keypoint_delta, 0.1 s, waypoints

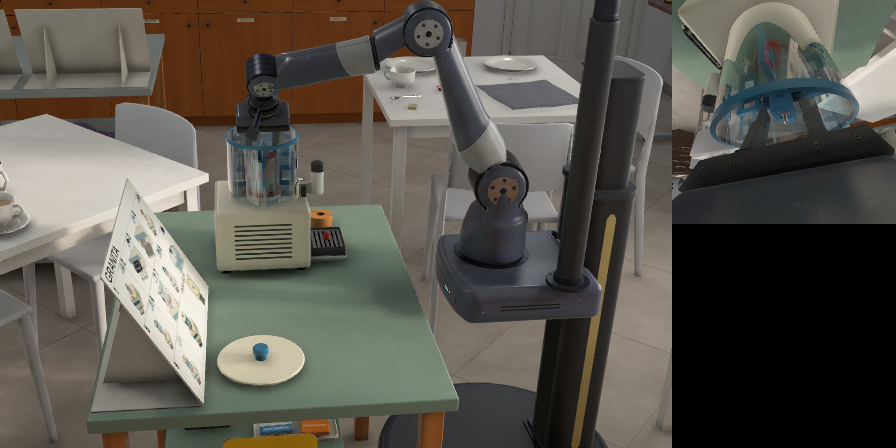R -155 680 1848, -6 86 51, -99 0 -13, 44. Base. Camera 951, 1 43 90, 100 -1 0

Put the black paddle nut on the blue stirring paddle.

R500479501500502498500502498 B500500500
